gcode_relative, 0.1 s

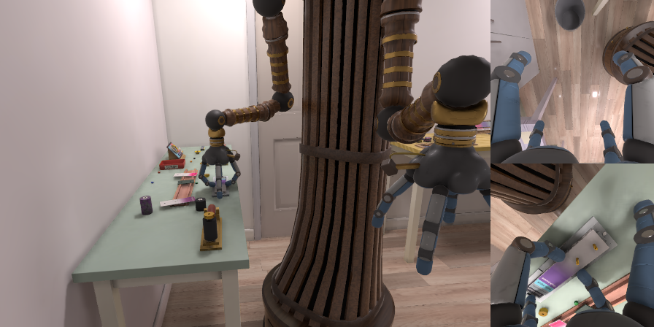R 307 -347 15, 0 0 -100, 73 -69 0, 39, tips 0 -31 162, 137 0 165, 0 27 163, -137 0 165. L 492 466 147, 0 0 -100, 0 -100 0, 195, tips 0 110 179, 110 0 179, 0 -110 179, -110 0 179. Base. Camera 1095 537 445, -70 -65 -27, -67 74 -4

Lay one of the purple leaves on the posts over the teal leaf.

T1 G91 G1 X0.0 Y0.0 Z0.0 A0.0 B0.0 C0.0 S36.4
T1 M100 (middle) 0.0 0.9 0.9
